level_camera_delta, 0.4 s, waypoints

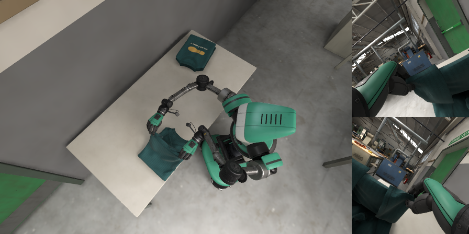R -147 1243 418, -28 79 -55, -46 -61 -64, 1, tips 16 40 123, 23 57 126, 3 57 126, -13 49 122, -28 51 109. L 34 1244 262, -46 78 -42, 46 62 64, 0, tips 13 -38 125, 17 -53 126, 3 -51 125, -12 -46 122, -28 -49 109. Base. Camera 2248, 0 92 40, 100 0 0

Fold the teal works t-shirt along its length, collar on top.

R495500494502500499499t501519492i498486494m501493496r500501500l500500500 L494500493502500499500t505474490i503517493m501507497r500500500l500499500 B494496500
